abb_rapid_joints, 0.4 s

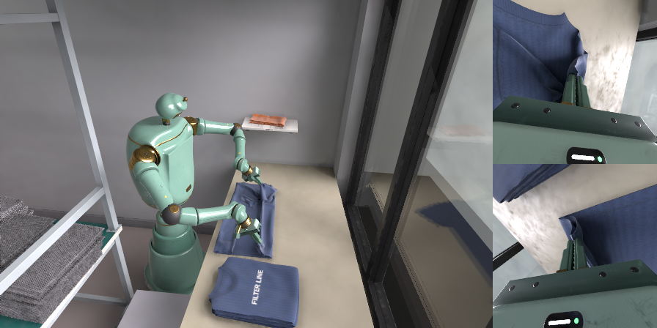R joints 63 35 -74 80 63 -64 -22, 623 -203 870, 52 11 -85, -85 4 -52, 2. L joints 81 45 -108 111 65 -104 30, 501 286 900, 50 41 -76, 84 -1 55, 2. Torso joints 362. Base. Camera 877 -1267 1877, -25 85 -47, 96 29 1
T_ROB_R: MoveAbsJ [62.9,35.1,-74.1,79.6,62.5,-64.0,-22.0], vmax, fine, tool0;
T_ROB_R: g_MoveTo 1.7;
T_ROB_L: MoveAbsJ [81.4,45.1,-107.6,111.1,64.5,-103.9,29.6], vmax, fine, tool0;
T_ROB_L: g_MoveTo 2.2;
Set_torso [362.4];
Set_base [0.0,0.0,0.0];

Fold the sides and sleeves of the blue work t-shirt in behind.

T_ROB_R: MoveAbsJ [62.8,35.3,-74.1,79.9,62.4,-64.0,-21.9], vmax, fine, tool0;
T_ROB_R: g_MoveTo 3.1;
T_ROB_L: MoveAbsJ [81.4,45.5,-107.7,111.7,64.2,-103.7,29.6], vmax, fine, tool0;
T_ROB_L: g_MoveTo 2.1;
Set_base [-0.2,0.0,0.0];
